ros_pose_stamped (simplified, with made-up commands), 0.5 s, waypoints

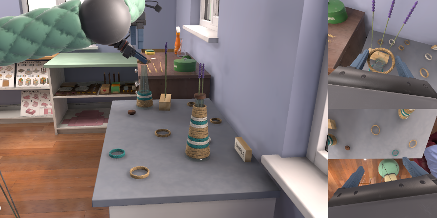R 740 -2 414, 0 0 -100, 0 -100 0, 110. L 878 423 270, 80 -17 -58, -21 -98 0, 74. Base. Camera 462 -1205 574, 29 90 -33, 95 -31 0
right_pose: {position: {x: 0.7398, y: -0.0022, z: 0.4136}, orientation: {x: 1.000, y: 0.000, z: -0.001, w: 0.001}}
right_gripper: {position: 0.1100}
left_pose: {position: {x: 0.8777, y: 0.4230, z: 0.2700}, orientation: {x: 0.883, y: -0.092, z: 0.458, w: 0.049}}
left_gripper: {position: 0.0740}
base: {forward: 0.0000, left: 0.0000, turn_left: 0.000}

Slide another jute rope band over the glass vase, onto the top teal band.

right_pose: {position: {x: 0.7397, y: -0.0021, z: 0.4137}, orientation: {x: 1.000, y: 0.000, z: -0.001, w: 0.001}}
left_pose: {position: {x: 0.8768, y: 0.4235, z: 0.1656}, orientation: {x: 0.883, y: -0.092, z: 0.458, w: 0.049}}
left_gripper: {position: 0.0641}
